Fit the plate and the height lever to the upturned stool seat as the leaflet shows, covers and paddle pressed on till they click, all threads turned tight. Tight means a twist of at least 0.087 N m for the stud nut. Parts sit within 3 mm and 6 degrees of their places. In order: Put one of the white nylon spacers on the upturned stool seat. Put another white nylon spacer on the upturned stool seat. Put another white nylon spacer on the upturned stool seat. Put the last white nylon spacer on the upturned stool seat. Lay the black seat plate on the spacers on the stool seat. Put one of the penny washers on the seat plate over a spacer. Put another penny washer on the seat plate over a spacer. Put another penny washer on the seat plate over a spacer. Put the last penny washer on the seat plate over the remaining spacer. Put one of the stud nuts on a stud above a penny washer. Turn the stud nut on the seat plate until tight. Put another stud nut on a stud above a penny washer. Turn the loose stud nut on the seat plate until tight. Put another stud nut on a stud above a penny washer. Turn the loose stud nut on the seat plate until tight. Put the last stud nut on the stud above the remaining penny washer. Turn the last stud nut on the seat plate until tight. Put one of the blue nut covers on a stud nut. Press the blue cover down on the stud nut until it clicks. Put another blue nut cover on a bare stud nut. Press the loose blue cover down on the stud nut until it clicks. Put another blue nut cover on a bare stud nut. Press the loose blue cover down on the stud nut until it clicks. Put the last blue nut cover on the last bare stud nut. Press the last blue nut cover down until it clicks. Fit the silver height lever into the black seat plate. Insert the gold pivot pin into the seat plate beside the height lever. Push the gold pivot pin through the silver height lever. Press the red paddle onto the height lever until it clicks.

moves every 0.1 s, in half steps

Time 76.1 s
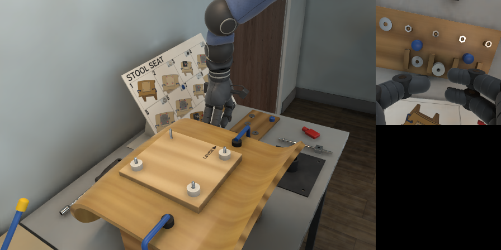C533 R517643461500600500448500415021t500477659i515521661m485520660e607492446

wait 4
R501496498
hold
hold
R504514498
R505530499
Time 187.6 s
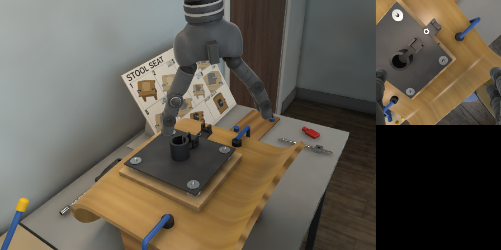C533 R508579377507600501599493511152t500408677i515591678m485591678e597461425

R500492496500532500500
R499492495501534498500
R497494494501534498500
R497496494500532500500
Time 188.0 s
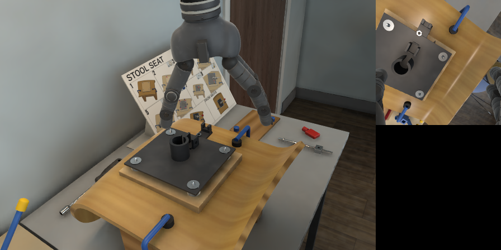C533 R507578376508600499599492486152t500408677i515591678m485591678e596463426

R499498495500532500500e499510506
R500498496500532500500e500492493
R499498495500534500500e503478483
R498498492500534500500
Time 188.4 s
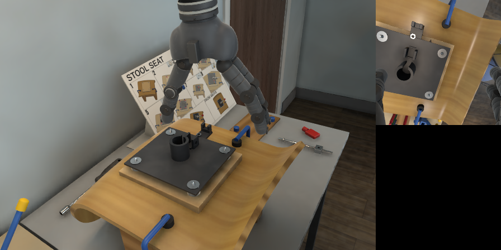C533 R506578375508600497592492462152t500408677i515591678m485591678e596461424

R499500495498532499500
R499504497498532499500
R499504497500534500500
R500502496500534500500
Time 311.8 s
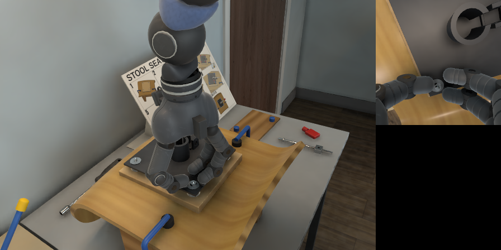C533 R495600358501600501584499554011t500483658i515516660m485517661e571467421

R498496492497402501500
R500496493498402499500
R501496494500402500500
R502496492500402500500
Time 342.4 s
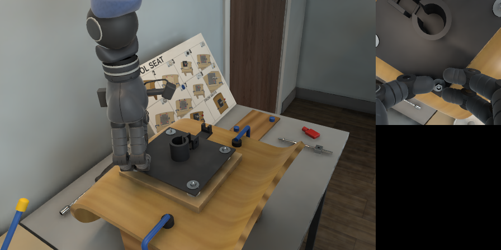C533 R470599375500600499506499400011t500483658i515516660m485516660e562477424

R500496504500402500500e499472478
R500496504500404500500
R499496502500402500500
R499496502500404500500
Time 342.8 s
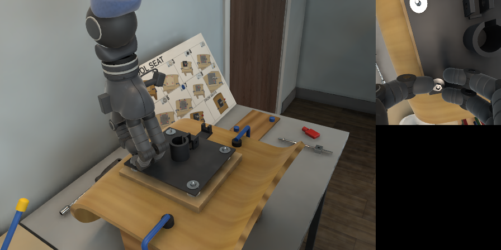C533 R470599376500600500564499423011t500483658i515516660m485516660e563470419

R498496503500402500500
R497496501499404502500
R496496500497404501500
R497498498498402499500e488472468
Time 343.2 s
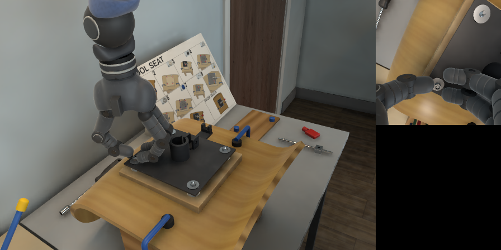C533 R468599377501600500600499494011t500483658i515516660m485516660e562464414

R495496497500400500500
R496496495499400502500
R499496495499398502500
R500496496500400500500
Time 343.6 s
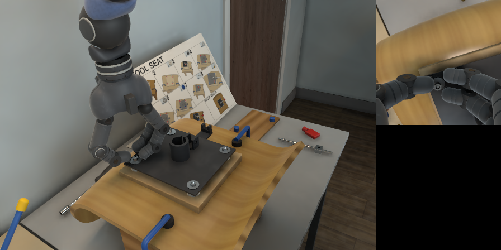C533 R467599376500600500577500564011t500483658i515516660m485516660e560457405

R499496495500400500500
R500496493499398502500
R501496491497398501500
R504496493498402499500
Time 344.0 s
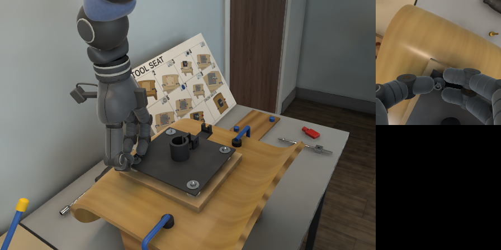C533 R466599375500600500512500599011t500483658i515516660m485516660e559451397

R503496495500432500500
hold
hold
hold
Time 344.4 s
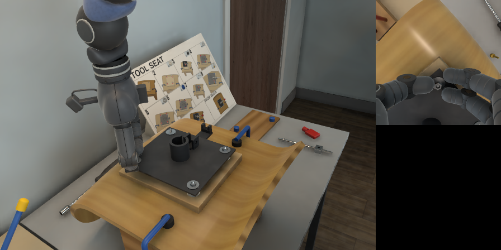C533 R466599375500600501482499598011t500483658i515516660m485516660e559448393

R503498499500500500500t500505500i500495500m500495500
hold
R502496497t500505500i500495500m500495500
Rt500499500i500495500m500495500
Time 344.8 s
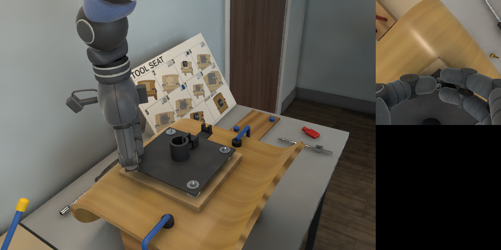C533 R466599375500600500481500598003t500486659i515512660m485512660e558448393

Rt500500499i500500499m500499499
Rt500502498i500499499m500497498
Rt500504497i500498498m500496497
Rt500505497
R503496499500510500500i500497499m500495498
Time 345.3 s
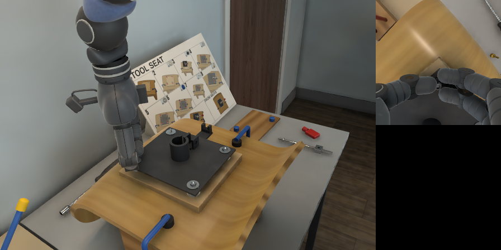C533 R466599375500600500481500598001t500486658i515508658m485512660e558448393

R502496501500534500500m500495497e498526531
R502496504500562500500t500505498m500494497
R504496505500584500500
R504496505502598501500
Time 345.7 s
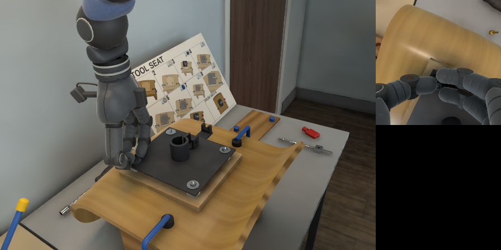C533 R466599375500600500522500597000t500487658i515506658m485512661e560453400

R506498506502602501500
R507498504502602501500t500506497i500499500m500493497
R507498504502602501500
R508498502500602500500
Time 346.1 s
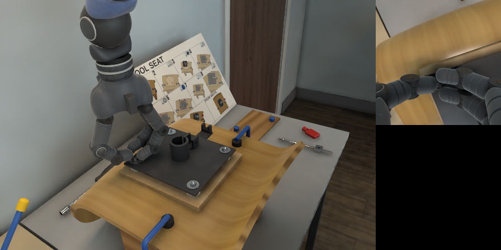C533 R467599376500600500584500554000t500487659i515506658m485512661e561460409

R508498502500600500500
R509498501501598498500
R509498501503598499500
R510498499503598499500
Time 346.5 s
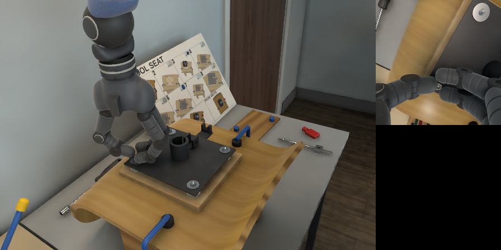C533 R469599377500600500597500475000t500487659i515505658m485512661e562467416

R511498497500598500500
R509498496500598500500
R509498496502598501500
R507498492503598499500
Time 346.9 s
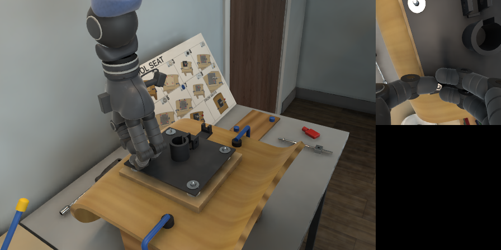C533 R470599376500600500554500416000t500487659i515505658m485512661e563474422

R507498492500598500500e492526514
R504498493500596500500e494526515
R504498493500596500500
R502498492500598500500
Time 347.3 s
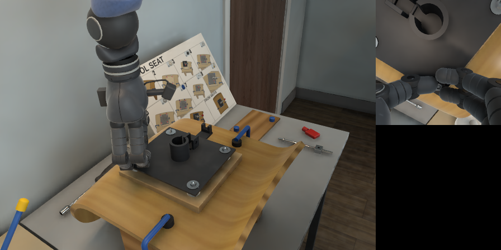C533 R470599375500600500486500401000t500488659i515505658m485512662e562479425

R501498494500598500500
R500498493500598500500
R499498495502598501500
R499498495502598501500
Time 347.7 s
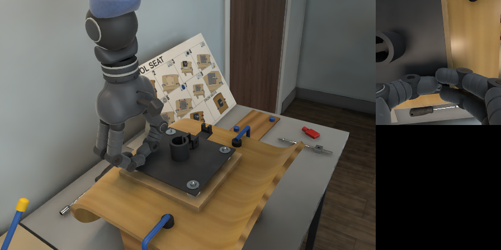C533 R470599374499600500423500436000t500488658i515505658m485512661e561484428

R496498495500598500500
R496496495500598500500
R495496497500598500500
R495496497500598500500i500499500m500492496
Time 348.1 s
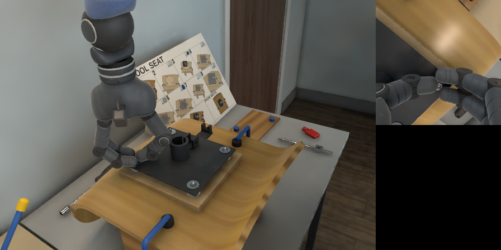C533 R468599373500600500400500504000t500488658i515505658m485511661e559488429

R497496498500590500500
R498496499502558501500
hold
R501496498
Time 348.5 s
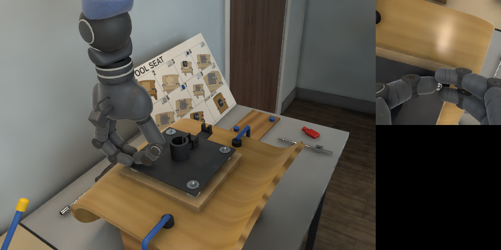C533 R468599373500600500408500538000t500488658i515505658m485511661e558490430

hold
Rt500504498m500495497
R501496498500494500500t500501499m500498499e499494497
R501496498500484500500t500499500i500501500m500501500e502478489
R504496498500466500500t500498500i500503500m500503500e505466482
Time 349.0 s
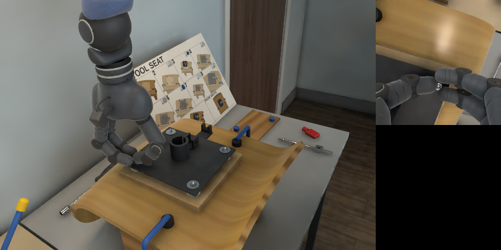C533 R468599373500600500406500534000t500487659i515505658m485511661e558487428

R506496497500446500500t500497500i500504500m500504500
R508496498500424500500t500495500i500505500m500505500
R509496501497410501500t500497500i500508501m500504499
R508496502497404501500i500507502m500502499
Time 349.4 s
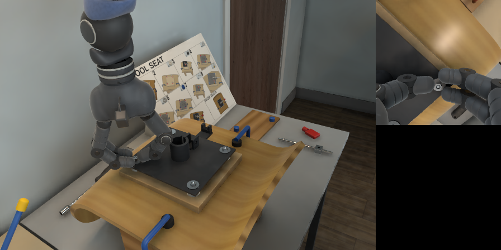C533 R469599373500600500402500481008t500483659i515510658m485516661e560482426

R508496502500402500500
R509496501500400500500i500503501e503472483
R509496501500402500500
R507496504500404500500
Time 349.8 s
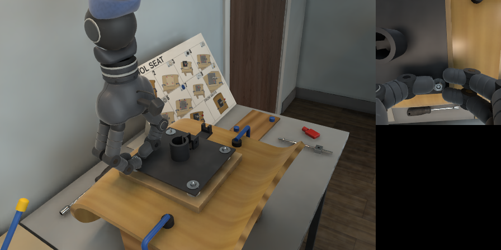C533 R470599374500600500432500426011t500483659i515515660m485516660e562476423

R504496505500408500500
R503498506500412500500e500500500
R502496504498410499500
R502498504498406499500
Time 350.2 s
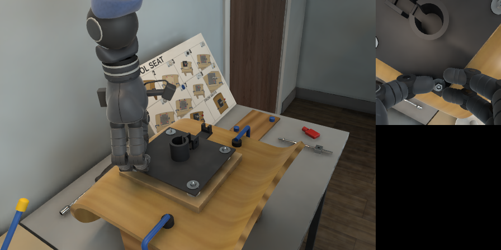C533 R470599375500600500503500400011t500483659i515516660m485516660e562473421

R501496503500402500500
R501496503499402502500
R500496504499402502500
R500498504500402500500
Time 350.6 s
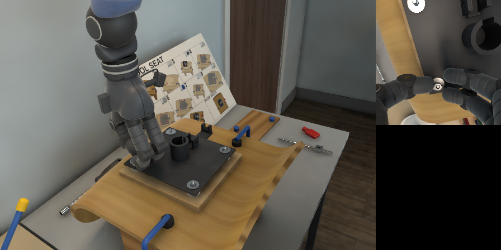C533 R470599376500600500569499428011t500483659i515516660m485516660e563468417

R496496502500404500500
R496496500500402500500
R497496498499402502500e491472467
R497496498499402502500
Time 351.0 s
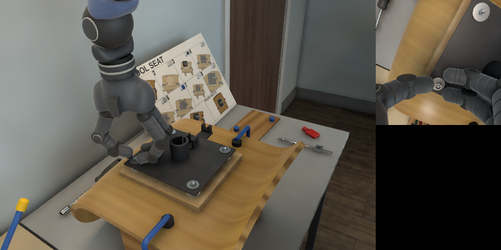C533 R468599377501600500600499492011t500483659i515516660m485516660e562461410

R497494498500400500500
R497496498498400499500
R496496495498398499500
R499498495499396502500
